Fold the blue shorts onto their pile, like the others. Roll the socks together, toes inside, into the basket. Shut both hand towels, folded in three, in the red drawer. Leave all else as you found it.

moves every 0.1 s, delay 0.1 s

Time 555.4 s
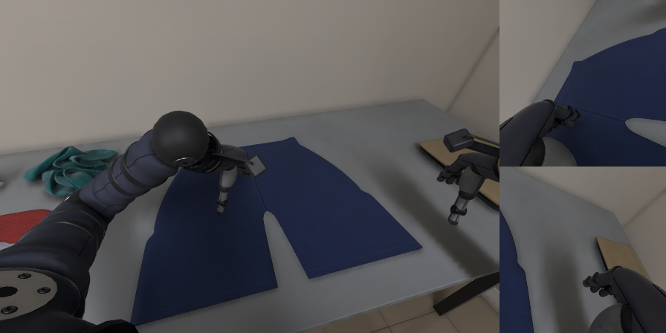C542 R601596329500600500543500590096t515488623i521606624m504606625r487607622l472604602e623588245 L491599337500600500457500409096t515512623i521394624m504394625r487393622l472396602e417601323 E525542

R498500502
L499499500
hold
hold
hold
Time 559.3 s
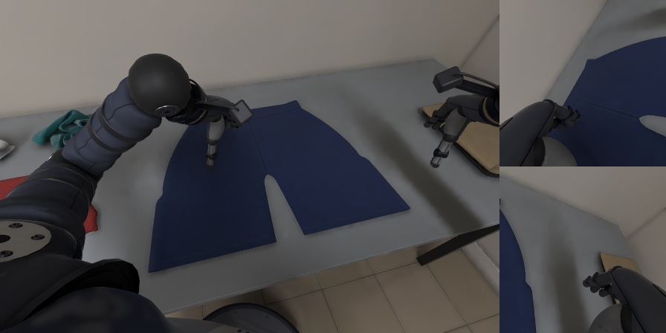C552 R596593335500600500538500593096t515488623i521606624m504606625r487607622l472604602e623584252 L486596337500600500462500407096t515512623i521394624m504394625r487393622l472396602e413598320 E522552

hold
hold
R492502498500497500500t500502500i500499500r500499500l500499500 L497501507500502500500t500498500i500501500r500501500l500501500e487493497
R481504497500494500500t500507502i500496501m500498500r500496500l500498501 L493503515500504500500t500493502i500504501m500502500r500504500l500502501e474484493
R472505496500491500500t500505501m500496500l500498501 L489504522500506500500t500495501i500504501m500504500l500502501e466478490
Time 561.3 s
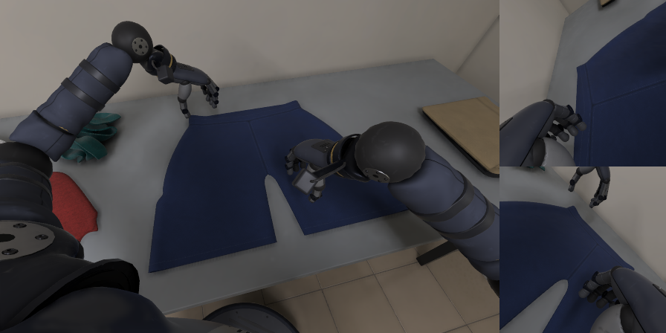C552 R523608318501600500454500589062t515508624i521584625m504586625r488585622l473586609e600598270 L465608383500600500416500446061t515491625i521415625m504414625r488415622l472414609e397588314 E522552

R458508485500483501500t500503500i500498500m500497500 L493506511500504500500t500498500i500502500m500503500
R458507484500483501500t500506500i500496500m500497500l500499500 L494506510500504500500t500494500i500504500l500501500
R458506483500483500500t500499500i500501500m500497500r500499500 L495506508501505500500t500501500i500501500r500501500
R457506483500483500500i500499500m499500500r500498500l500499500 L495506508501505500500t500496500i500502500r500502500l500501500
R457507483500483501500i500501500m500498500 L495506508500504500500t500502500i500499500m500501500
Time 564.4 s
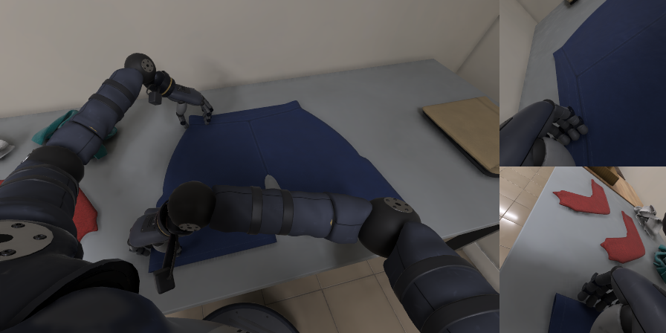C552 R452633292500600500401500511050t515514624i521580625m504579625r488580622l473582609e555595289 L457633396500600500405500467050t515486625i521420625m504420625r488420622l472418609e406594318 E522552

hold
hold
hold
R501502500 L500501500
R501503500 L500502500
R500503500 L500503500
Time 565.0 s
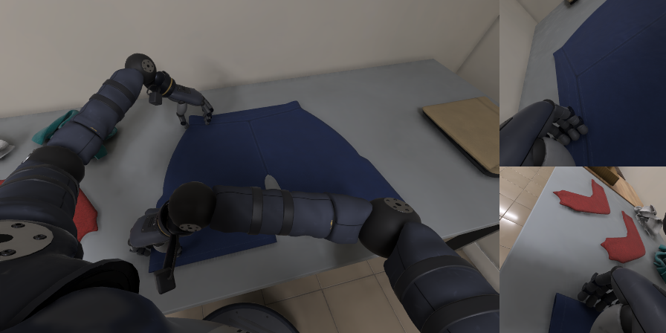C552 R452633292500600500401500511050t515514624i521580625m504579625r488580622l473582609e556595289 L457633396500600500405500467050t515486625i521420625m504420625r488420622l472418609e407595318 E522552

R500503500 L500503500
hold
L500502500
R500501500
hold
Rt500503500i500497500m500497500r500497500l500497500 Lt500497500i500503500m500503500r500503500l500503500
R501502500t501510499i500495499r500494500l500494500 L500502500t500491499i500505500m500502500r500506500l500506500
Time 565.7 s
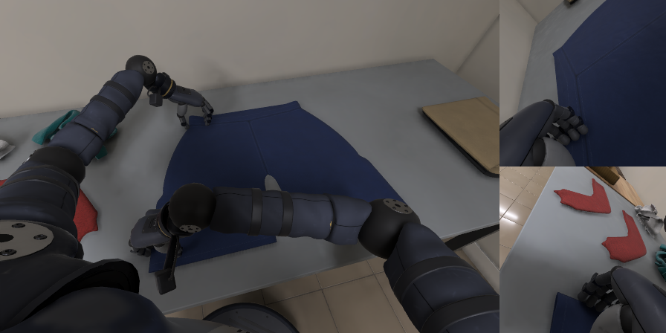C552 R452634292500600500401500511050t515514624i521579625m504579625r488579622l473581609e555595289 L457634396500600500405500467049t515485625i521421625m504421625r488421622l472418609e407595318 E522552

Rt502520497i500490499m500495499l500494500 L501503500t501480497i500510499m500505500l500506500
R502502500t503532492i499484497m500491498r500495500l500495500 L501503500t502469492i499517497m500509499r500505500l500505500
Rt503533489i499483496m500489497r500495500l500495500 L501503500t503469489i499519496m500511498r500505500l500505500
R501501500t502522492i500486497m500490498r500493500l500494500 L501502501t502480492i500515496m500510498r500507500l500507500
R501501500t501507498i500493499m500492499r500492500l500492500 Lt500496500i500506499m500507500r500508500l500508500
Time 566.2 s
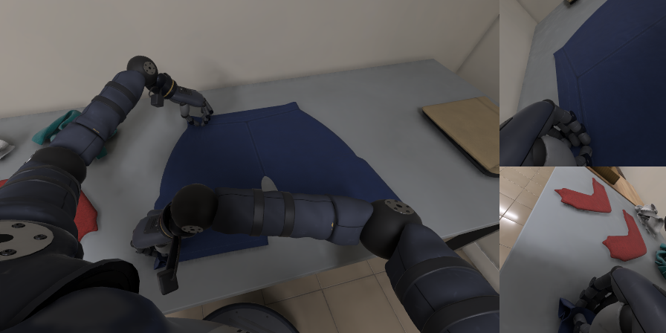C552 R453634292500600500401500511001t517547617i520561622m504566623r488570622l473572609e556596289 L458634396500600500405500467000t518450615i520441622m504433623r488430622l472428609e407595318 E522552

R502500500t500499502i500495500m500496501r500493500l500493500 L501501500t497525509i501491503m500499503r500501500l500501500
Rt500498502i500496500m500497501r500494500l500494500 L501501500t497521508i500494503m500499502r500501500l500501500
R502501500t499497503i500497500r500495500l500495500 Li500494502m500499502
R502501500t500499501i500496499m500498500r500496500l500496500 L501502501t500503501i500500501m500502501r500504500l500504500
R502501500t500501500m500498500r500496500l500497500 L502502501t500497499m500500501r500506500l501505500
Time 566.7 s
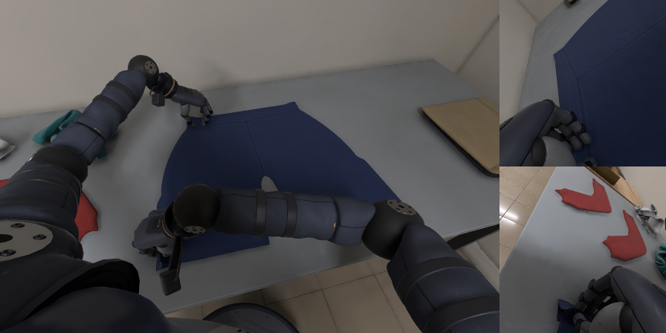C552 R454634292500600500401500511001t516544620i521559623m504561623r488561622l472562609e557596289 L458634396500600500406500467018t515469624i521436625m504436625r488434622l472432609e408595319 E522552

R502501500t500504499i500495499m500497500l500498500 L502503501t501486496i500505498m500502499l501505500
R502501500t501513495i500490497m500495499 Lt503474490i500511496m500505498
R502501501t502517492i500488496m501494498r500498499l500499500 L502502501t504470486i499514494m500506497
R502501501t503520490i499485495m501494498r500497499l500498500 Lt503480490i499511496m500505498r500501500l500501500
R502501500t503520489i499484494m500494498l500498500 L501501500t502486493i499511496m500504499r500501500l500502500
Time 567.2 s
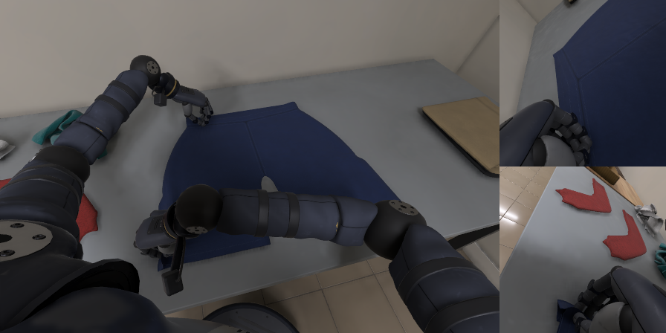C552 R454634292499600500401499511000t516545620i521559624m505557623r488558622l472560609e558596288 L459634397500600500405500467000t516449617i520442623m504442622r488440622l473437609e408595319 E522552

Rm500494498r500497500l500498500 Lt499516508i501496503m500497504r500503500l500503500
Rt503519490m500494498l500498500 Lt500515507i501498502m500499503
Rt503520490r500498500l500498500 Lt500509506i500499502m500501502r500505500l500505500
Rt503522488i499483493m500493497r500498500 Lt500500502i500501501m500502501r500505500l500505500
Rt503523488i499482493 Li500502501m500503501r500505500l500505500
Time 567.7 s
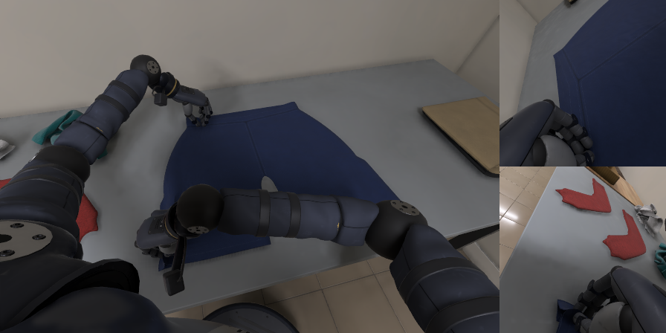C552 R455634292499600500401499511000t516546620i521559624m504557624r488556622l472557609e558596289 L459634397500600500406500467000t515459624i521443625m504444625r488445622l473443609e408595319 E522552

Lt500496501i500503501m500504501r500505500l500505500
Rr500498499l500499500 Lt500495500i500504500m500504500r500505500l500505500
Ri499481492m501492497 Lt500495500i500505500m500505500r500505500l500505500
Rt503523487 Lt500495499i500506500m500506500
Rr500498500 Li500506499
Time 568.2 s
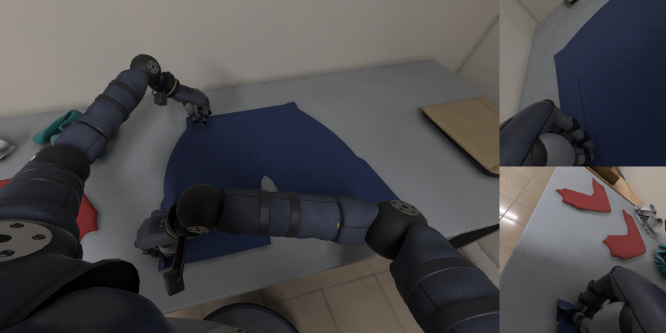C552 R455634292499600500401499511000t517546621i522559625m504556624r487555622l472556609e558596289 L459633397500600500406500467000t515457626i521447626m504449626r488452622l472451609e408595319 E522552

Rt503524487l500499500 Lt501486496i499507498m500503498
Lt503472489i498514494m500506496
Lt505461480i498520490m501509494
Lt506461479i499522489m501509495
Ri498480492
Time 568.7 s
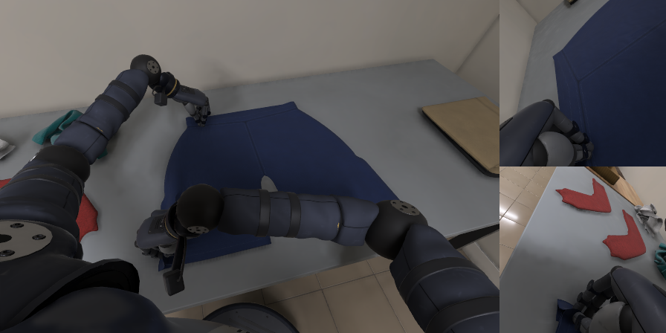C552 R455634292500600500401500511000t517546621i522559625m504556624r487554622l472555609e558596289 L459634397500600500406500467000t514451624i521447626m505451625r488453622l472451609e408595319 E522552

hold
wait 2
Rm501492497r500498499 L500501500t506469483i498521490m501508496r500499500l500499500
Rt503525487 L500499500t504483492i499513495m500503498r500497500l500497500
L500497501t501508500i500497499m500493500r499489501l499491500
Rm500492496l501499500 L500494501i499501499m499497500r500495500l500495500
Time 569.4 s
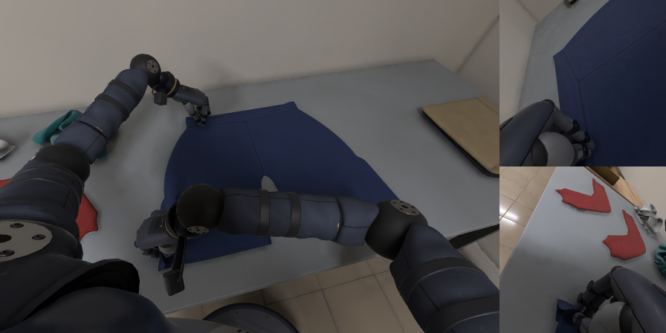C552 R455634292499600500401499511000t517546621i522559625m505556625r487553622l472555609e558596288 L459633397500600500405500467000t515453624i522446626m504449624r488449622l472448609e408595319 E522552

Rt503525486 L500493500t500514500i500493499m500489501r500493499l500490500
Ri498479492 L500493500t500507501i499498500m500496501r500498499l501496500
L500494500t500511501i500490500m500490501r500492500l500491500
Rm500491496 L499495500t500504500i500496500m500497500r500495500l500496500
Rt503526486i498479491r500498500l500499500 L497496499501500498500t501511500i500489500m500490500r500491500l500489500
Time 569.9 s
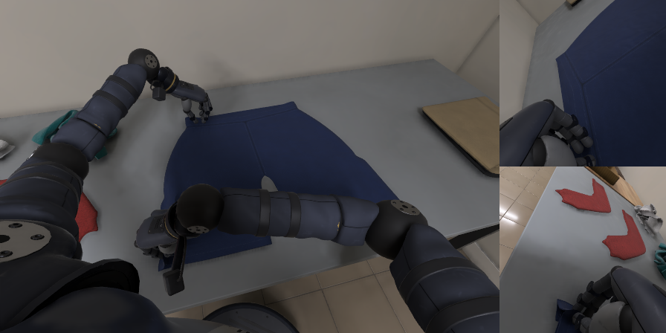C552 R455634292499600500401499511000t517545621i522558626m504555624r487553622l473554609e558596288 L459630397500600500405500467014t514467625i521438626m504438626r488439621l472436609e408594319 E522552

L495497499502500496500t501503500i500498500m500498500r500497500l500498500
Rm501491496 L493498498501500496500t500509500i500492500m500491500r500490500l500491500
L492498497501500496500t500503500i500498500m500498500r500496500l500498500
Rt503526486 L492499497502500496500t500510500i500490500m500490500r500489500l500490500
L493499498502500496500t500502500i500498500m500498500r500498500l500498500
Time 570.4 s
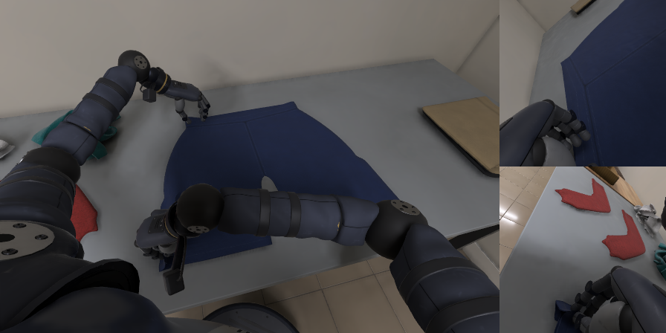C552 R455634292499600500401499511000t517546621i524557626m504555625r487552622l473553609e558596288 L456628396507600503406508467032t515477625i521429626m504429626r487429621l472427610e404594316 E522552

Rr500498500 L496501498t500509500i500491500m500491500r500491500l500491500
Rl500499500 L499503500500500499500t500509500i500491500m500491500r500491500l501491499
Ri495479491m500490495 L501505500t500509500
Rt503526485 L501506500
L500506500l500499500
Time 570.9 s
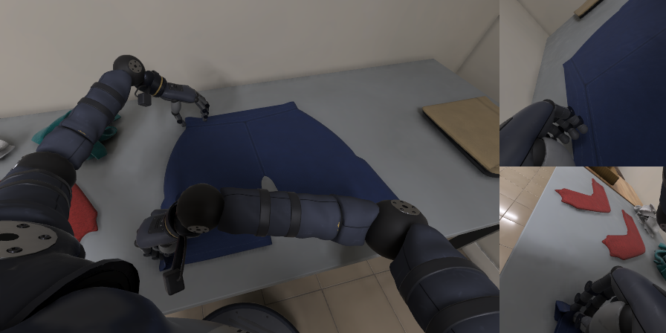C552 R455634292499600500401499511000t516547621i526555625m503555624r487551622l473552609e558596288 L455630395510599504406510468055t515488625i521418626m504418626r487417621l473416609e403596315 E522552

Rm501490496 L500505500
hold
hold
Rr501498499
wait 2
L500502500
L500504500
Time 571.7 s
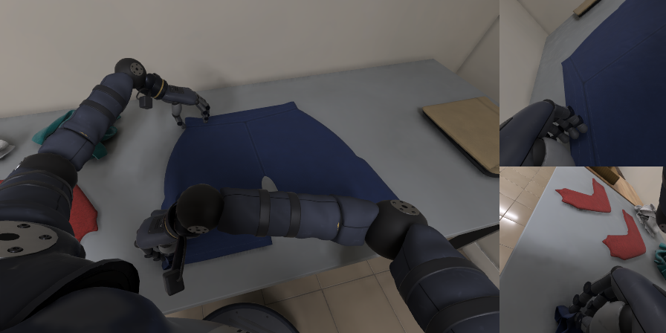C552 R455634292500600500401500511000t515547621i526553625m503554625r488550622l473552609e558596288 L455632395510599504406510468056t515489625i521418626m504418626r487417621l473415609e404596315 E522552

L500505499
L500504499
L500504500
L500505500
hold
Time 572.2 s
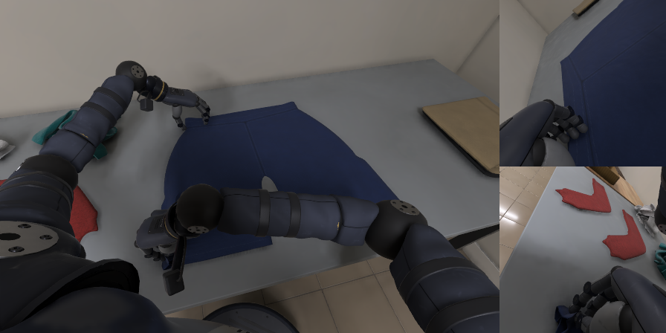C552 R455634292500600500401500511000t515547621i526553625m503554625r488550622l473552609e558596289 L455633396510599504406510467056t515489624i521418626m504418626r487417621l473415609e404597315 E522552

hold
L501505500499500502500
L501505501498500504500t500497500i500503500m500503500r500503500l500503500
Rt504526485 L502504501498500503500t501493499m500502499r500506500l500506500
Lt501483498i499508499m500505499r500506500
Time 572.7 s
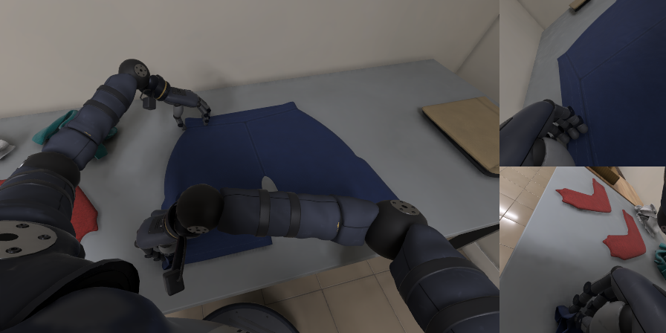C552 R455634292500600500401500511000t515547621i526553625m503554625r488550622l473552609e558596289 L455634395505600502406505467053t515488624i521420626m504419626r487420621l473418609e405596316 E522552

L502503501t502470494i499514498m500509498r500505500l500504500
L502502501501500499500t503465490i499519496m500512498r500504500l500504500
L501501501i500517496m500512498r500506500l500507500
L501501501t500491497i500510498m500509499r500509500l500509500
L502501501t499503503i500504500m500505500r500509500l500508500
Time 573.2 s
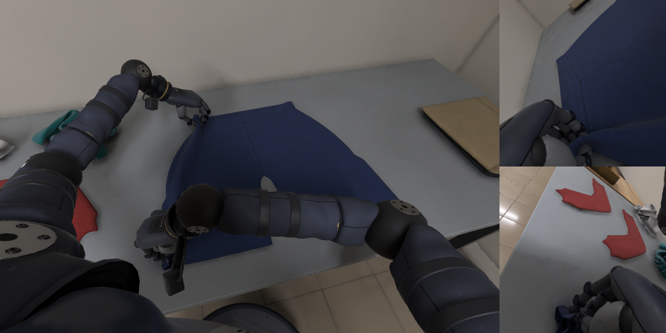C552 R455634292500600500401500511000t515547621i526553625m503554625r488550622l473552609e558596289 L456634396506600502406506467004t518454617i521437623m504433623r487429622l472428609e405596316 E522552

Rl500499500 L502501501t498506504i500503501m500503501r500507500l500507500
L502501501t498507504i500501501r500505500l500505500
L502501501500500499500m500502501r500504500l500504500
L502501501t499503502m500502501r500504500l500503500
L502501501t499500500i501500500m500502500l500503500
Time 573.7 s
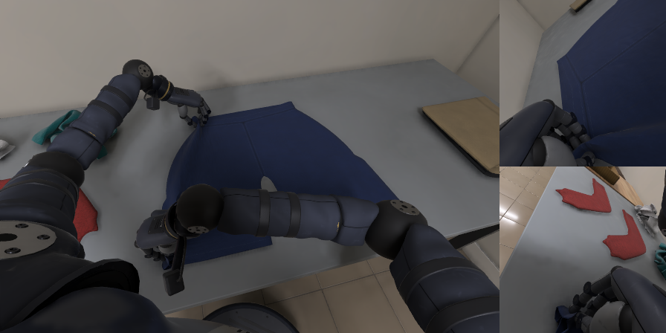C552 R455634292500600500401500511000t515547621i526553625m503554625r488550622l473551609e558596289 L457634396507600502406507467009t516462622i520439624m504437624r487438622l472437609e406597316 E522552

L502501501t500494498i500504499m500504499r500503500
L502502501t501489496i500506499m500504499l500502500
L502501501t502481492i499510497m500506498
L502501501500500499500t502477489i499512495m500507498r500501500l500501500
L503501501t503476488i499514495m500508498r500501500l500501500
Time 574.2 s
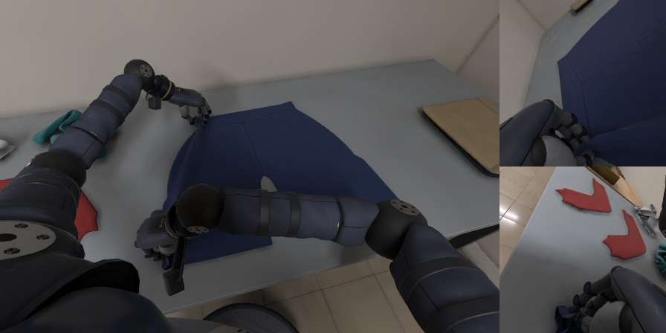C552 R455634292500600500401500511000t515547621i526553625m503554625r488550622l473551609e558596289 L458634397508600502406508467002t516458621i520441624m504440624r487441622l472439609e407597317 E522552

L502501501t503476488r500502500l500502500
Lt503475487i500515494m501508497r500502500
Lt503474487i500517494m501508497r500503500l500503500
Lm501509497
hold
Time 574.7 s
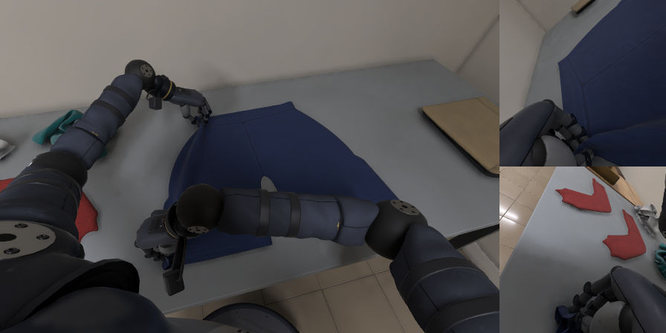C552 R455634292500600500401500511000t515547621i526553625m503554625r488550622l473551609e558596289 L459634397508600503406508467001t516458622i520442625m504442624r487445622l472443609e407597317 E522552

Lt503473486i500518493m500509497r500502500l500502500
hold
Lm500510496
Lt503472485i500519492m501510496r500502500
Ll501501500
hold
L500502500500500500500r500501499
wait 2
R501499500 L501500500
R501496501 L501497500
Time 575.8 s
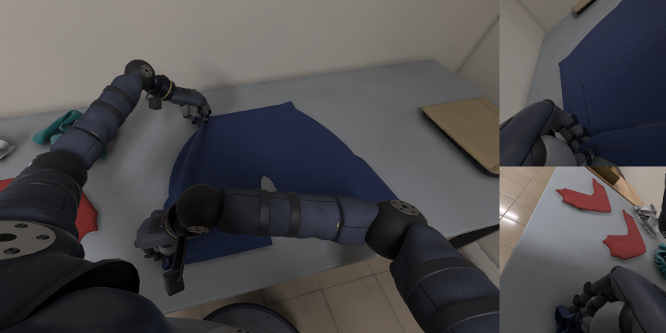C552 R455634292500600500401500511000t515548621i526553625m503555625r488550622l473551609e558596289 L459634397508600503406509467001t517458622i521442625m504443625r487447622l473446609e407597317 E522552

R502491501 L502493501500499500500
R502486501 L503490501t503471485
R502485501 L503488500500499500500
R502485502 L502488500500499500500
R503486502 L502488500500498500500m500511496r500501500
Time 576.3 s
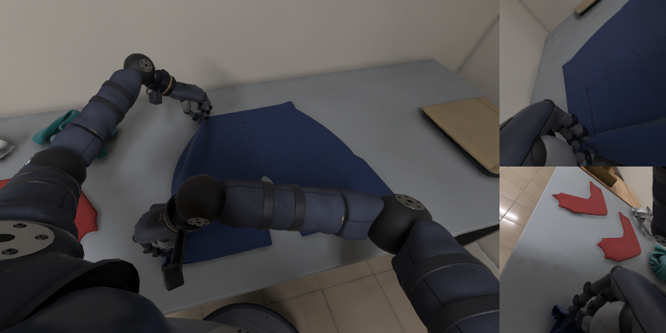C552 R456627293500600500401500511000t515548621i526553625m503555625r488549622l473551609e559592290 L460629397508600503406509466000t517457622i521441625m504442625r487447622l473446609e407596317 E522552

R502486501 L503488500i498520492l500501500
R502489501 L503490500m501511495
R501492501 L502494500r500501500
R501496500 L501497500500499500500t504471484i502521492
L500499500
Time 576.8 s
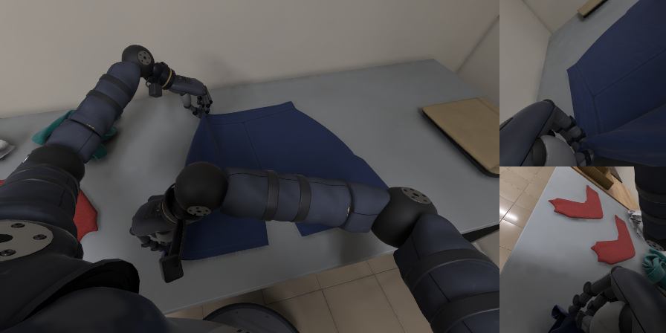C552 R457622293500600500401500511000t515548621i526553625m503555625r488549622l473551609e559590291 L461624397508600503407509464000t517458622i519442625m504443625r487448622l473447609e406594318 E522552

Lr500501500
Lt502470484i497520491m500511495l500501500
hold
hold
Lt500469483r500501500
R500500500
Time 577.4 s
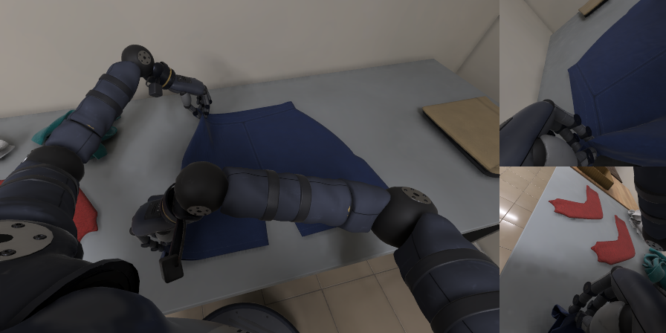C552 R457622293500600500401500511000t515548621i526553625m503555625r488549622l473551609e559590291 L461624397508600503407509464000t521458623i526443626m504445625r487449622l473448609e406594318 E522552

R501497500e502493503 L501498500
R504490501500499500500e506482507 L502496500500499500500
R507483502e510473509 L504493500500498501500
R510478502500499501500e514466509 L506490501500497501500
R514474502500499502500e518460508 L508487501500496501500
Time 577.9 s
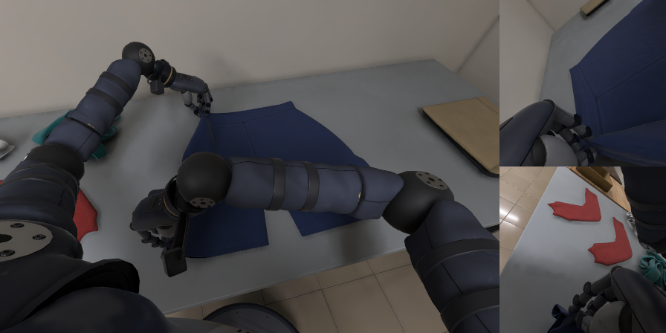C552 R460616294499600500400499509000t515548621i526553625m503555625r488549622l473551609e563579294 L463622397507600503408508461000t521458623i526443626m504445625r487450622l473448609e407594318 E522552

R517472504500499502500e520455506 L510486501499495502500
R518472504500498502500e523458502 L511486502499495502500
R520474505e522462499 L512487502500495501500
R522476505500499501500e522481496 L512488502500496501500e504495506
R523478506500499501500e522496494 L513488503499496501500
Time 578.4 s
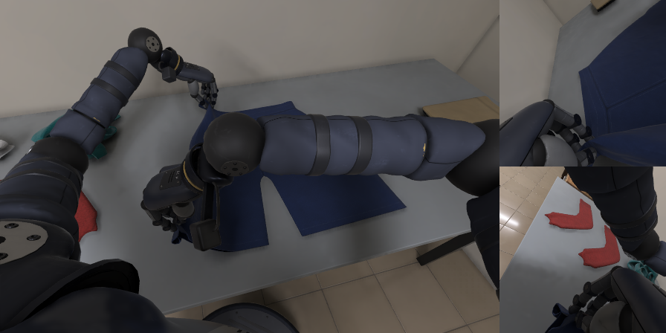C552 R470600297496600500400496507000t515548621i526553625m503555625r488549622l473551609e576559295 L469614398504600502412505453000t521458623i526443626m504445625r487450622l473448609e409591322 E522552

R526480506500499501500e524497493 L514487504500496501500
R529482507500499501500 L516490503500497501500e511497508
R529482508 L517489504500497500500
R530485507499499501500 L516490504500496500500
R530488507 L516493503499496501500
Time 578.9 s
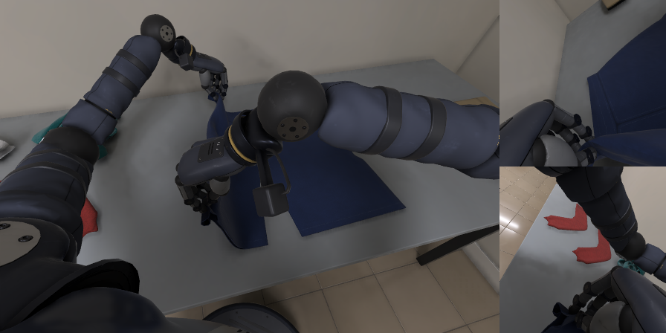C552 R486591300494600500400494505000t515548621i526553625m503555625r488549622l473551609e590558290 L477609400503600502415504447000t521458623i526443626m504446625r487450622l473448609e415589326 E522552

R531487508500499500500 L517492505499497501500l500501500
R531488508500499500500 L518493505500497501500
R532490507500499501500 L518494504500497501500
R532492507500499501500 L518495504500497501500
R532494508 L518496504500496501500i493520491m501508496
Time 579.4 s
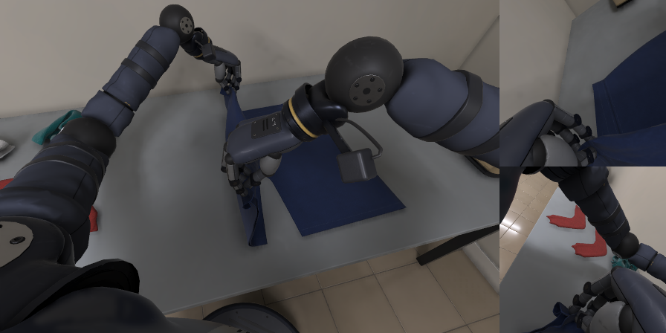C552 R503585305492600500400492503000t515548621i526553625m503555625r488549622l473551609e603560282 L487605403501600501419501442000t521457623i527443626m504447624r487450622l473448609e423587330 E522552

R532497509500499500500 L518498504499496500500
R533499508 L518499505499497500500i496521491
R533499508500499501500 L518500505500497501500i501522491
R533499508 L519499504500497501500t500471484
R533500508 L518499504500497500500r500501500
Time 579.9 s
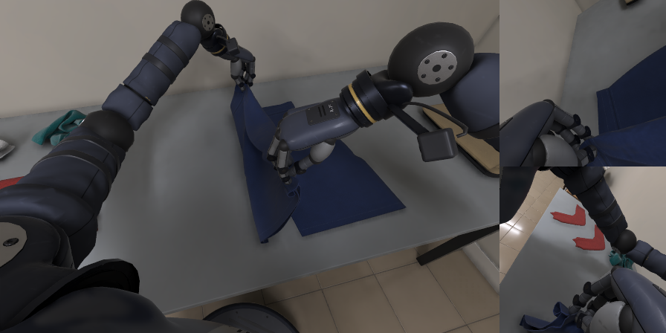C552 R521584309491600500400491502000t515548621i526553625m503555625r488549622l473551609e613563272 L497605405500600500422500437000t522456622i526441626m505449623r487450622l473448609e432586334 E522552

R533500508500499500500 L517499505500497500500m500506497
R532501508500499501500 L518501504500497501500
R532503508 L518502504500496501500t498470484
R533505508500499500500e511503485 L518502505500496500500
R532507508500499501500e509503487 L518504505500497500500i494523490
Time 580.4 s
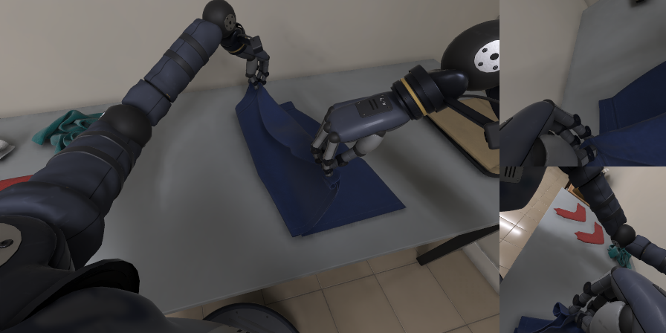C552 R539586314490599500401490500000t515548621i526553625m503555625r488549622l473551609e620567264 L507606408499600499427499432000t523455623i526441627m505450623r487451622l473448609e441584336 E522552

R531510508e508504488 L517506504499497501500
R531511508500499500500 L517506504499497501500
R531511508500499500500t505525486 L517506504500497500500
R530513507500499501500 L517507504500496500500
R529515507 L516508504500496501500
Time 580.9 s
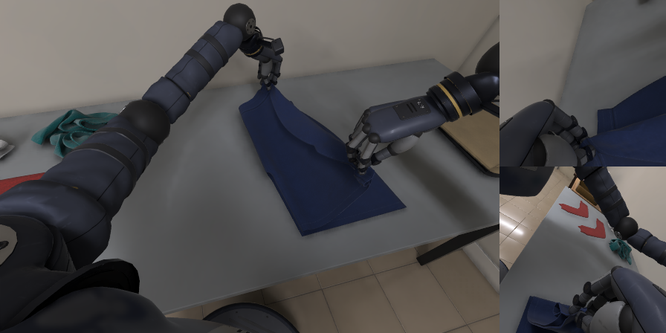C552 R557591318488599500401488499000t515549621i526553625m503555625r488549622l473551609e624569257 L516609410498600498431497427000t520455623i520440627m505450623r487451622l473448609e451583337 E522552

R529517507500499500500m502489495 L516509504500496501500
R528518507500499500500 L515511504500497500500
R526520507500499501500 L514511503499497500500
R524521506 L513512503499496501500
R523522505500499501500e501504496 L513512503500496501500
